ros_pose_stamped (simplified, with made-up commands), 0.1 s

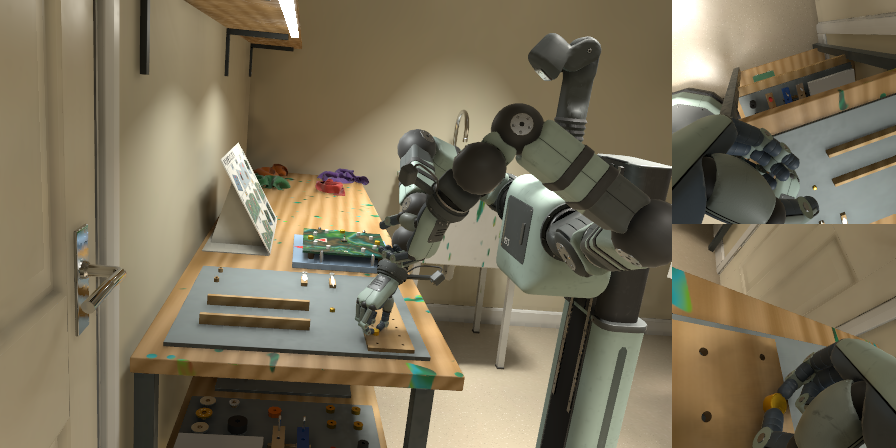R 444 152 18, 1 0 -100, 73 68 1, 5, tips 15 26 90, 15 50 91, 5 36 60, -8 34 53. L 473 335 267, 56 -79 -24, 14 -19 97, 25, tips 12 -21 105, 18 -58 106, 4 -58 106, -10 -58 102. Base. Camera 622 1201 500, -8 -97 -24, -99 5 9
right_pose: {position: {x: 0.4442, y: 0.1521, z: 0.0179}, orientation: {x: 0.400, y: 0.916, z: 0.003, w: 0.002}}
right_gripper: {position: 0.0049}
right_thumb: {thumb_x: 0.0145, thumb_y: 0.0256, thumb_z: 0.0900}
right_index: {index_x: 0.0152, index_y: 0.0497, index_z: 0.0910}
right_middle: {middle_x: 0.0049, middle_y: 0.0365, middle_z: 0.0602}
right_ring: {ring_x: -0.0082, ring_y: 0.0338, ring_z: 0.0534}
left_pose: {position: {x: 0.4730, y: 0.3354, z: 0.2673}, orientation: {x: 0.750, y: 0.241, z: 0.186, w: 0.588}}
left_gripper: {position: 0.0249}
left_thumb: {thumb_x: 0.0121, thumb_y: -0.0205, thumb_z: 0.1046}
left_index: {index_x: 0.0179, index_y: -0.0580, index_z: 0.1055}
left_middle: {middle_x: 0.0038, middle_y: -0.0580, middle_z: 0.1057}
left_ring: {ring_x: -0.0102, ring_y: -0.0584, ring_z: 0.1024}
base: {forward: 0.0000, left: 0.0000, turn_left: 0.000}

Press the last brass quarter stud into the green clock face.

right_pose: {position: {x: 0.4442, y: 0.1522, z: 0.0205}, orientation: {x: 0.400, y: 0.916, z: 0.003, w: 0.002}}
right_gripper: {position: 0.0000}
right_thumb: {thumb_x: 0.0153, thumb_y: 0.0311, thumb_z: 0.0882}
right_index: {index_x: 0.0162, index_y: 0.0440, index_z: 0.0891}
right_middle: {middle_x: 0.0049, middle_y: 0.0364, middle_z: 0.0577}
right_ring: {ring_x: -0.0082, ring_y: 0.0338, ring_z: 0.0522}
left_pose: {position: {x: 0.4729, y: 0.3356, z: 0.2672}, orientation: {x: 0.750, y: 0.241, z: 0.186, w: 0.587}}
left_thumb: {thumb_x: 0.0122, thumb_y: -0.0203, thumb_z: 0.1046}
left_index: {index_x: 0.0184, index_y: -0.0576, index_z: 0.1055}
left_middle: {middle_x: 0.0038, middle_y: -0.0580, middle_z: 0.1056}
